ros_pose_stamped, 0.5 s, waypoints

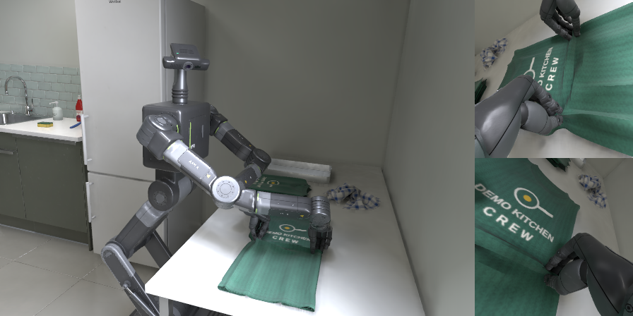R 582 -91 818, 0 0 -100, 4 100 0, 5, tips 15 30 125, 22 50 125, 4 50 126, -12 48 122, -28 50 109. L 377 -89 818, 0 0 -100, -82 -57 0, 0, tips 14 -33 125, 21 -46 124, 4 -49 126, -13 -48 122, -28 -50 109. Base. Camera 644 -1245 1450, -29 92 -26, 95 31 4
right_pose: {position: {x: 0.5822, y: -0.0906, z: 0.8183}, orientation: {x: 0.021, y: 1.000, z: 0.001, w: 0.002}}
right_gripper: {position: 0.0048}
right_thumb: {thumb_x: 0.0147, thumb_y: 0.0302, thumb_z: 0.1246}
right_index: {index_x: 0.0215, index_y: 0.0495, index_z: 0.1253}
right_middle: {middle_x: 0.0035, middle_y: 0.0503, middle_z: 0.1259}
right_ring: {ring_x: -0.0125, ring_y: 0.0478, ring_z: 0.1219}
right_little: {little_x: -0.0279, little_y: 0.0495, little_z: 0.1091}
left_pose: {position: {x: 0.3772, y: -0.0887, z: 0.8183}, orientation: {x: 0.885, y: -0.465, z: 0.001, w: 0.001}}
left_gripper: {position: 0.0000}
left_thumb: {thumb_x: 0.0141, thumb_y: -0.0327, thumb_z: 0.1250}
left_index: {index_x: 0.0213, index_y: -0.0462, index_z: 0.1242}
left_middle: {middle_x: 0.0041, middle_y: -0.0490, middle_z: 0.1257}
left_ring: {ring_x: -0.0126, ring_y: -0.0484, ring_z: 0.1219}
left_little: {little_x: -0.0277, little_y: -0.0496, little_z: 0.1093}
base: {forward: 0.0000, left: 0.0000, turn_left: 0.000}

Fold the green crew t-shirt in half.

right_pose: {position: {x: 0.5813, y: -0.0931, z: 0.8137}, orientation: {x: 0.022, y: 1.000, z: -0.001, w: 0.000}}
right_gripper: {position: 0.0000}
right_thumb: {thumb_x: 0.0205, thumb_y: 0.0743, thumb_z: 0.1035}
right_index: {index_x: 0.0183, index_y: 0.0254, index_z: 0.1131}
right_middle: {middle_x: 0.0053, middle_y: 0.0377, middle_z: 0.1194}
right_ring: {ring_x: -0.0124, ring_y: 0.0474, ring_z: 0.1219}
right_little: {little_x: -0.0277, little_y: 0.0490, little_z: 0.1090}
left_pose: {position: {x: 0.3771, y: -0.0879, z: 0.8145}, orientation: {x: 0.886, y: -0.465, z: 0.000, w: -0.001}}
left_thumb: {thumb_x: 0.0210, thumb_y: -0.0791, thumb_z: 0.1019}
left_index: {index_x: 0.0179, index_y: -0.0253, index_z: 0.1130}
left_middle: {middle_x: 0.0051, middle_y: -0.0400, middle_z: 0.1187}
left_ring: {ring_x: -0.0125, ring_y: -0.0477, ring_z: 0.1217}
left_little: {little_x: -0.0275, little_y: -0.0498, little_z: 0.1092}
